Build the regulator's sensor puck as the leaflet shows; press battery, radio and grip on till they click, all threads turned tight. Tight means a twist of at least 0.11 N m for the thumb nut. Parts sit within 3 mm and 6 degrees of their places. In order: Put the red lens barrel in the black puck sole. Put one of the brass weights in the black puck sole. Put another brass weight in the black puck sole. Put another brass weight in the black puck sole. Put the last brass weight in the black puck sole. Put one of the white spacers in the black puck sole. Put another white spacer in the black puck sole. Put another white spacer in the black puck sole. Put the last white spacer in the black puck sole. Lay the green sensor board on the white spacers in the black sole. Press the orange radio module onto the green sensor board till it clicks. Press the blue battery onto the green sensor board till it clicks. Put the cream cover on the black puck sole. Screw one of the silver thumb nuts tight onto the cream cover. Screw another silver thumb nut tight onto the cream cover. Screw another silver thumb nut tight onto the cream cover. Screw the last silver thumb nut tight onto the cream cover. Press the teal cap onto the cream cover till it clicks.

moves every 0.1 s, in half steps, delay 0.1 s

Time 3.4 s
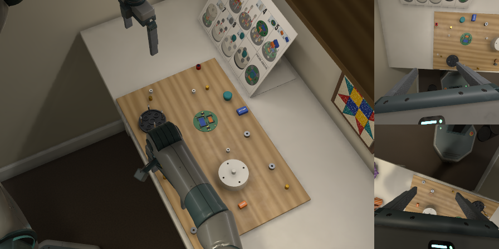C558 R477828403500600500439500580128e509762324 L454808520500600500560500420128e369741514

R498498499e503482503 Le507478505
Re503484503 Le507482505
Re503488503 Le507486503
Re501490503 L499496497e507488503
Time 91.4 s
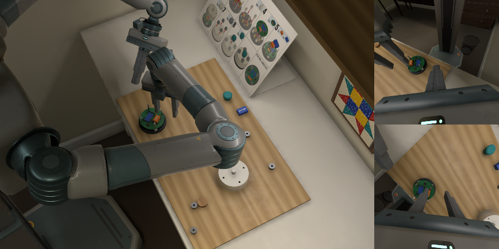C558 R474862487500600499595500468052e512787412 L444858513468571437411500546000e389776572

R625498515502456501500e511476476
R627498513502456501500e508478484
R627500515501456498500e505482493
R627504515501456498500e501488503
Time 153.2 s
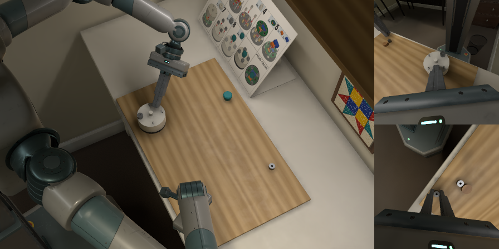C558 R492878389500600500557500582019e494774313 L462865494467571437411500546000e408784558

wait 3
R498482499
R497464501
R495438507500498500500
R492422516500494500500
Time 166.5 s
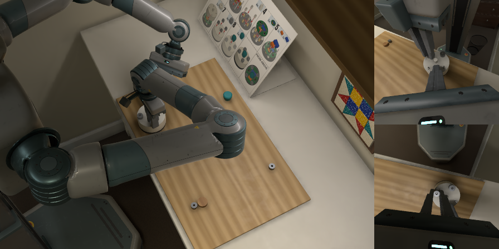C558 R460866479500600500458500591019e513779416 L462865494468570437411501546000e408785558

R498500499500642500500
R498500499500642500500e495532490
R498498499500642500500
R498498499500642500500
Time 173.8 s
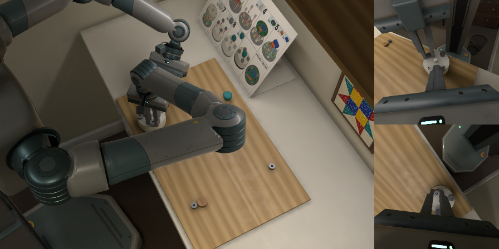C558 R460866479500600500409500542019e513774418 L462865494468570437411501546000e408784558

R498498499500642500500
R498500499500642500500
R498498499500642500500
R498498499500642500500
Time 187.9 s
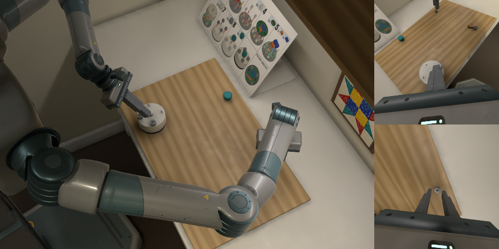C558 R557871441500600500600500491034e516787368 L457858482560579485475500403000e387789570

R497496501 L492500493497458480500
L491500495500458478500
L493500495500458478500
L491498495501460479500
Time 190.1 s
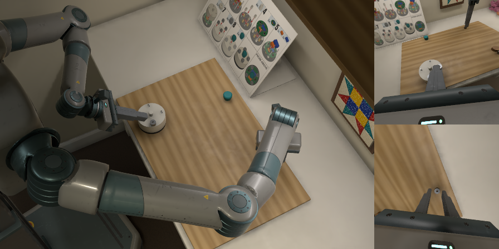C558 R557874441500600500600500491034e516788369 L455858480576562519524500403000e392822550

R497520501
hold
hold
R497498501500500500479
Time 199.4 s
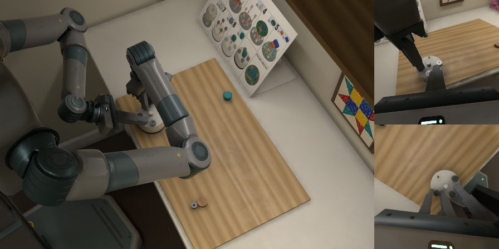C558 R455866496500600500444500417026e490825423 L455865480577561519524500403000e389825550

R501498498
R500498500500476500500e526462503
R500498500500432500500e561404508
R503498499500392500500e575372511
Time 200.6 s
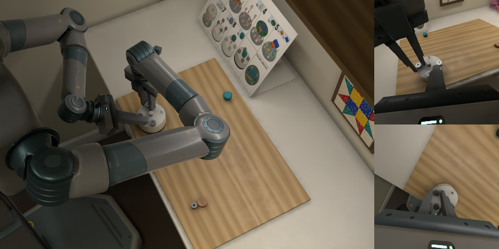C558 R456866496500600500584500446025e503799426 L455865480577561519524500403000e389825550

R500498500500358500500
R498498499499358502500
R500498500501358503500
R499498497501358503500
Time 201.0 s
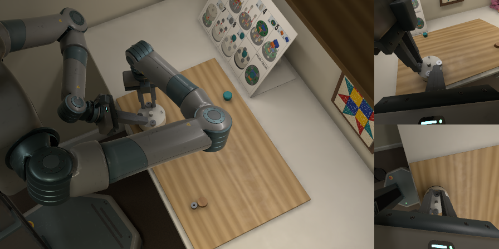C558 R456866496500600500597500524025e505792428 L455865480577561519524500403000e389825550

R499498497501358503500
R499498497500358500500
R500498500500358500500
R498498499500358500500
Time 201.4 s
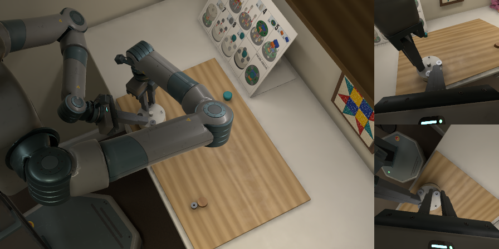C558 R456866496500600500550500586025e506787429 L455865480577561519524500403000e389825550

R500498500500358500500
R498498499500358500500
R498498499500358500500e500468511
R499498497499358502500
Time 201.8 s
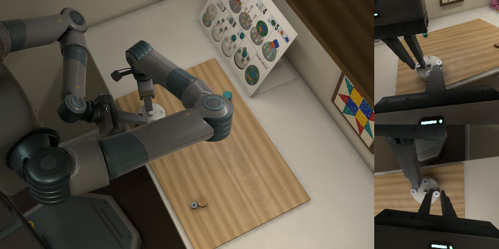C558 R456866496500600500472500596025e506782431 L455865480577561519524500403000e389825550

R499498497499358502500
R501498498500358500500
R498498499500358500500
R498500499500358500500
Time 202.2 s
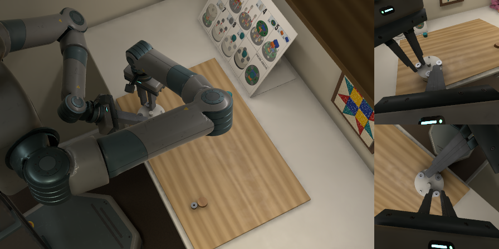C558 R456866496500600500412500547025e506777432 L455865480577561519524500403000e389825550

R498498499500358500500
R498500499500380500500
R501498498500424500500
hold
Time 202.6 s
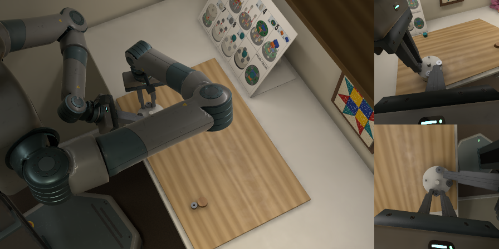C558 R456866496500600500404500474025e506774433 L455865480577561519524500403000e389825550

hold
R499498497500498500500
hold
R498500499500500500488
hold
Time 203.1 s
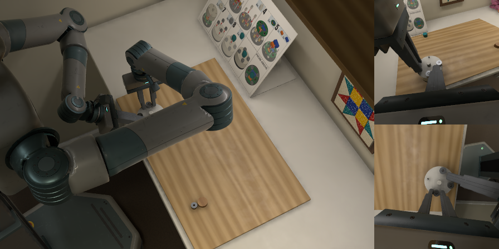C558 R456866496500600500406500465025e506773433 L455865480577561519524500403000e389825550

hold
hold
R498500499500508500500
R498500499500544500500e500502500
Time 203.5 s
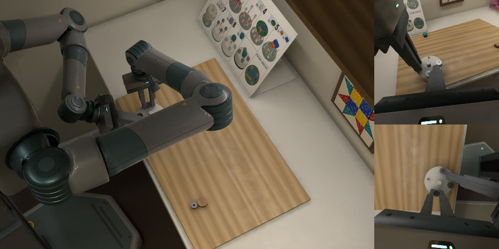C558 R456866496500600500406500465018e506773433 L455865480577561519524500403000e389825550

R498500499500588500500
R498500499500622500500
R498500499500638500500
R498500499500642500500
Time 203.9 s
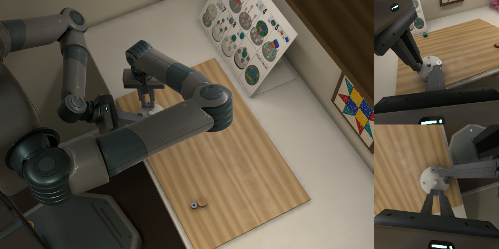C558 R456866496500600500401500512018e506774433 L455865480577561519524500403000e389825550

R498500499500642500500
R498500499500642500500
R498500499500642500500
R498500499500642500500
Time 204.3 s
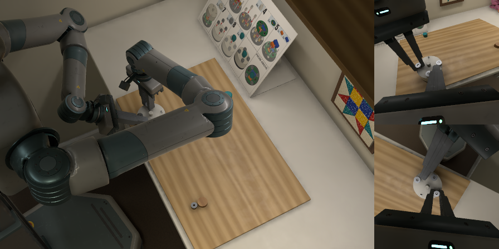C558 R456866496500600500440500580018e506779431 L455865480577561519524500403000e389825550

R498500499500642500500
R498500499500642500500
R498498499500644500500
R500498500500644500500e498524493
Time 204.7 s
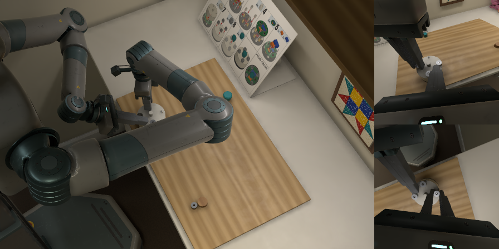C558 R456866496500600500516500599018e506784430 L455865480577561519524500403000e389825550

R501498498498642499500
R501498498498642499500
R501498498498642499500
R501498498500642500500
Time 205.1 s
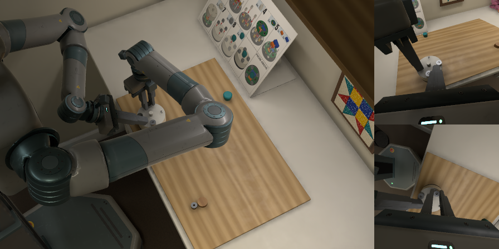C558 R456866496500600500583500556018e506788429 L454865480577561519524500403000e389825550

R499498497501642498500
R499498497501642498500
R499500497499644497500
R499500497498644499500
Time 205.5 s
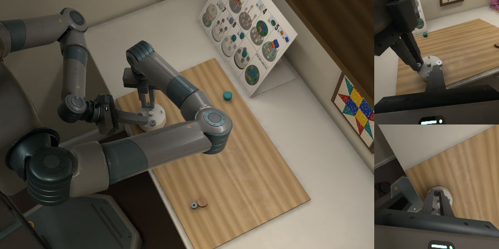C558 R456866496500600500598500479018e505794427 L455865480577561519524500403000e389825550

R499500497498642499500
R499498497500642500500
R499500497501642498500
R499500497499642497500
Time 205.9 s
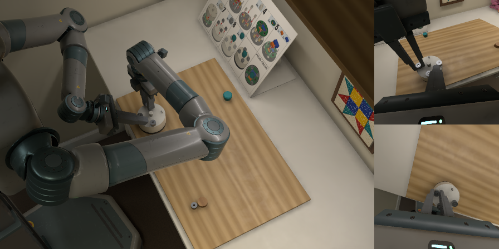C558 R456866496500600500552500415018e503800426 L455865480577561519524500403000e389825550

R499500497498642499500
R499500497498642499500
R497498497500636500500
R497500497500598500500
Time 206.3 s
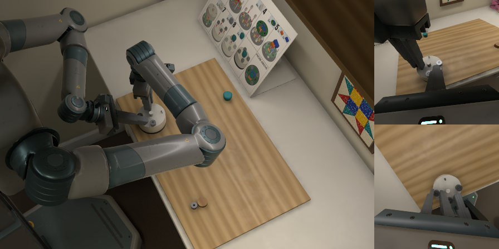C558 R456866496500600500475500403018e500808425 L455865480577561519524500403000e389825550

R497500497500554500500
hold
hold
hold
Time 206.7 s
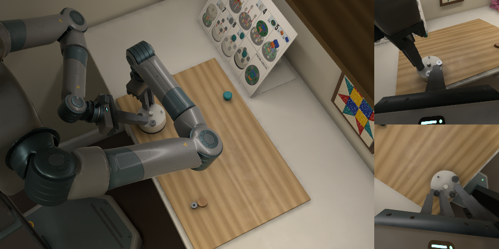C558 R456866496500600500444500417018e498812424 L455865480577561519524500403000e389825550

hold
R499500497500498500510
R499500497500498500507
hold
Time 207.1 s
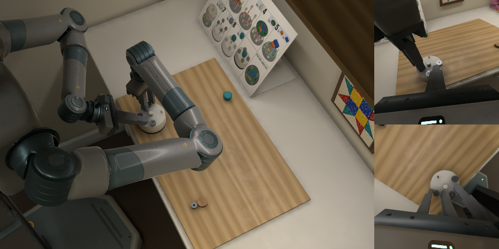C558 R456866496500600500444500417028e498812424 L455865480577561519524500403000e389825550

hold
R498498499500476500500
R498498499500434500500
R500498500500392500500
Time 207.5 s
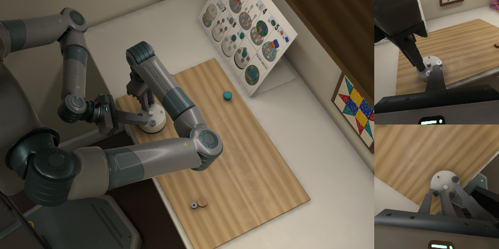C558 R456866496500600500450500414025e498812424 L455865480577561519524500403000e389825550

R500498500500368500500
R501498498499360502500
R499498497499358502500e519450507
R501498498501358503500
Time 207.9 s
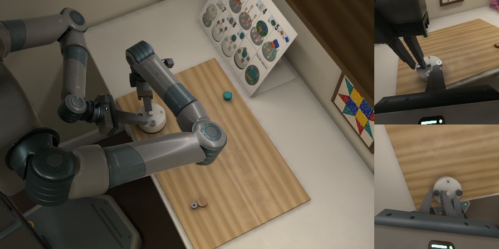C558 R456866496500600500519500402025e501806425 L455865480577561519524500403000e389825550

R498498499502358501500
R500498500502358501500
R498498499500358500500
R498498499500358500500
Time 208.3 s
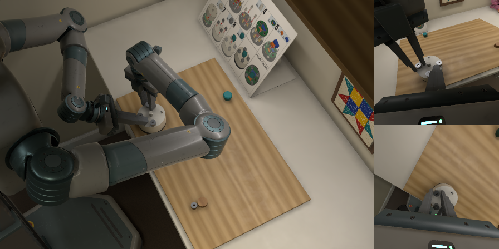C558 R456866496500600500584500446025e503798426 L455865480577561519524500403000e389825550

R498498499499358502500
R498498499499358502500
R500498500499358502500
R500498500502358501500
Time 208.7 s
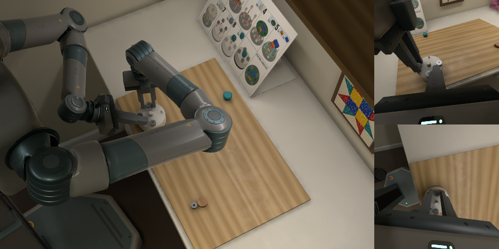C558 R456866496500600500597500523025e505792428 L455865480577561519524500403000e389825550

R500498500502358501500e505464508
R499498497500358500500
R498498499500358500500
R499498497499358502500
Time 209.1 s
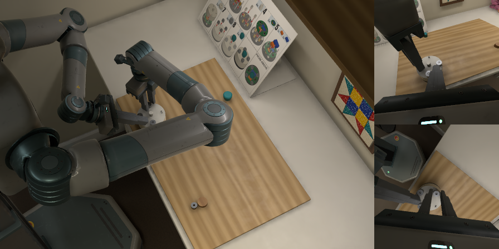C558 R456866496501600500550500586025e506786429 L455865480577561519524500403000e389825550

R500498500499358502500
R501498498499358502500
R498498499500358500500
R499500497500358500500
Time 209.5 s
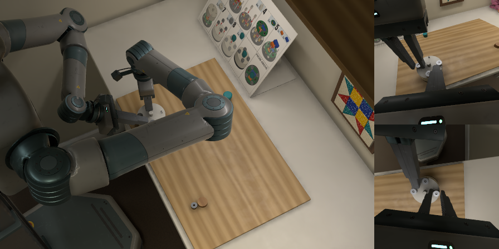C558 R456866496500600500472500596025e506782431 L455865480577561519524500403000e389825550

R498498499500358500500e501468509
R501498498500358500500
R498498499500356500500
R499500497500356500500
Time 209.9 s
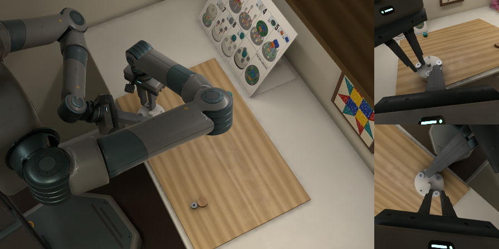C558 R456866496500600500412500547025e506777432 L455865480577561519524500403000e389825550

R498498499500358500500
R499498497500382500500
R498498499500424500500
hold
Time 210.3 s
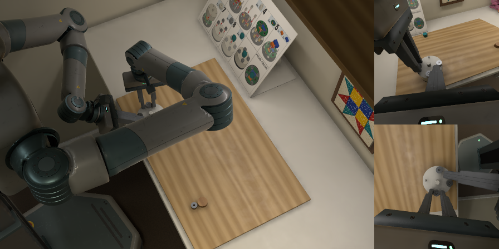C558 R456866496500600500404500474025e506773433 L455865480577561519524500403000e389825550

hold
hold
hold
R501498498500502500488
hold
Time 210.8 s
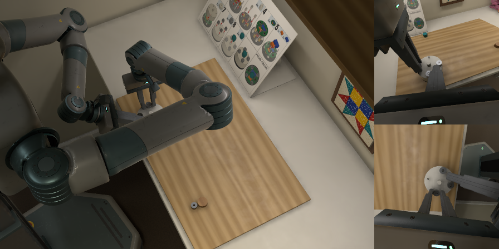C558 R456866496500600500406500465025e506773434 L455865480577561519524500403000e389825550

hold
R499498497500500500500
R499498497500506500500
R499498497500544500500
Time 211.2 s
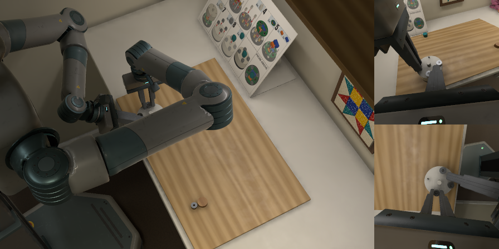C558 R456866496500600500406500466018e506773433 L455865480577561519524500403000e389825550

R499498497500588500500
R499498497500622500500
R498498499500636500500e500522496
R498498499500642500500
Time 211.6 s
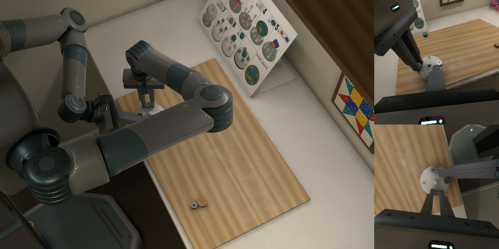C558 R456866496500600500401500512018e506775433 L455865480577561519524500403000e389825550

R498498499500642500500
R498498499500642500500
R498498499500642500500
R498498499500644500500
